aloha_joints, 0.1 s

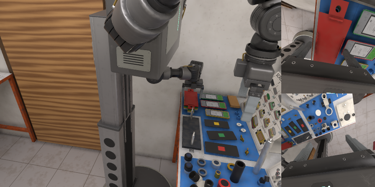R joints 133 34 -123 138 -60 18 -171, 380 -240 481, 0 0 -100, 0 -100 0, 110. L joints -16 -3 28 109 54 -96 17, 212 442 63, 0 0 -100, 99 15 0, 104. Torso joints 929. Base. Camera 267 -738 775, -28 80 -53, 94 34 1
[-0.272, -0.050, 0.490, 1.897, 0.942, -1.679, 0.300, 0.94, 2.323, 0.600, -2.150, 2.416, -1.049, 0.322, -2.992, 1.00, 0.929, 0.000, 0.000, 0.000]

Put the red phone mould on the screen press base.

[-0.247, -0.077, 0.527, 1.866, 0.939, -1.645, 0.258, 0.95, 2.323, 0.600, -2.150, 2.416, -1.049, 0.322, -2.991, 1.00, 0.929, 0.000, 0.000, -0.001]
